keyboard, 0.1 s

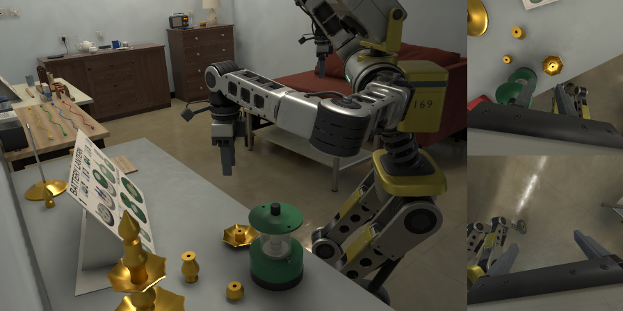R 356 339 1596, 0 100 0, 17 0 99, 110. L -33 372 782, 0 100 0, 15 0 99, 42. Base. Camera 614, -2 41 91, 100 6 0

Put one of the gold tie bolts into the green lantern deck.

B 21 0 -2.8
